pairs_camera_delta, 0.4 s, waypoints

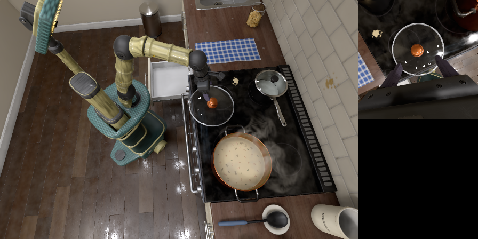R 149 -147 876, 35 39 85, -16 92 -36, 86. Camera 1864, -3 -36 -93

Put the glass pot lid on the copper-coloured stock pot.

position x=+36 y=+29 z=+53 rotation rx=-2.4 ry=+17.3 rz=+22.2 grip=-5
